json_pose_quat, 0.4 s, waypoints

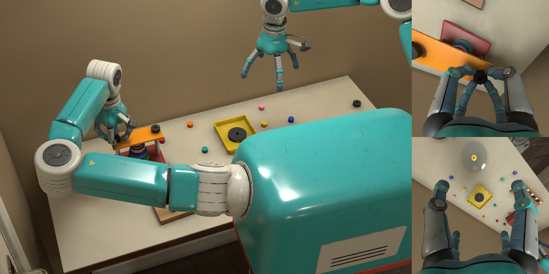R 419 11 306, 0 0 -100, 0 100 0, 126, tips 0 -73 123, 72 0 123, 0 72 123, -72 0 123. L 412 442 171, 0 -1 -100, -97 25 0, 24, tips 0 19 123, 19 0 123, 0 -18 122, -18 0 123. Base. Camera -665 475 1230, 68 -18 -71, -26 -97 0
{"right": {"position": [0.419, 0.011, 0.306], "rotation": [0.001, 0.000, -1.000, 0.000], "gripper": 0.126, "thumb": [0.000, -0.073, 0.123], "index": [0.072, 0.000, 0.123], "middle": [0.000, 0.072, 0.123], "ring": [-0.072, 0.000, 0.123]}, "left": {"position": [0.412, 0.442, 0.171], "rotation": [0.002, 0.612, -0.791, 0.002], "gripper": 0.024, "thumb": [0.000, 0.019, 0.123], "index": [0.019, 0.000, 0.123], "middle": [0.000, -0.018, 0.122], "ring": [-0.018, 0.000, 0.123]}, "base": [0.000, 0.000, 0.000]}

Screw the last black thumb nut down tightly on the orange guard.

{"left": {"position": [0.411, 0.442, 0.188], "rotation": [0.003, 0.610, -0.792, 0.002], "gripper": 0.028, "thumb": [0.000, 0.021, 0.122], "index": [0.022, 0.000, 0.122], "middle": [0.000, -0.021, 0.122], "ring": [-0.022, 0.000, 0.123]}}
